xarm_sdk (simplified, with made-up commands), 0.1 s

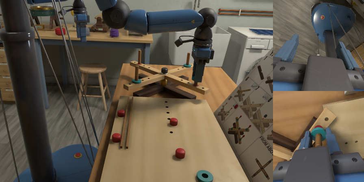R 515 -348 114, 0 0 -100, -43 -90 0, 35. L 165 205 176, 0 0 -100, 0 -100 0, 94. Base. Camera -48 -1035 438, 36 83 -42, 92 -39 3
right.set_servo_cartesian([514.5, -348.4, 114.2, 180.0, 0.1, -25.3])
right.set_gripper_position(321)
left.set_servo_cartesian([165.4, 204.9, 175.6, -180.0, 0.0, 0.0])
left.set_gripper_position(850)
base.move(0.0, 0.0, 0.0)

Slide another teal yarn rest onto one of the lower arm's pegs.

right.set_servo_cartesian([514.8, -348.6, 97.0, 180.0, -0.1, -25.2])
right.set_gripper_position(230)
left.set_servo_cartesian([165.3, 205.1, 175.5, -180.0, 0.0, 0.0])
base.move(0.0, 0.1, 0.0)
